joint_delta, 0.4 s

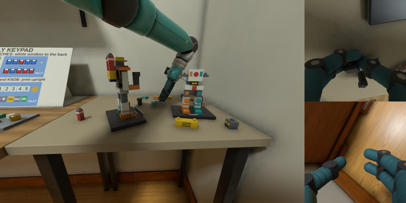R joints 41 -11 146 44 86 23 88, -127 -243 275, -62 -1 -78, 52 74 -42, 25, tips 0 -22 145, 12 21 147, -12 21 147. L joints 121 19 -101 33 -80 99 -143, 626 108 815, -14 40 -91, -99 -2 14, 2, tips 0 10 143, 12 0 141, -12 -19 147. Torso joints 370. Base. Head 16 17. Camera 183 26 937, 92 27 -29, 28 -96 0

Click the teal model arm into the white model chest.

R500500500500500500500501t500501500i500500500m500500500 L567531519518514564489498t500493497i500497501m500520492 B500500500 E500500
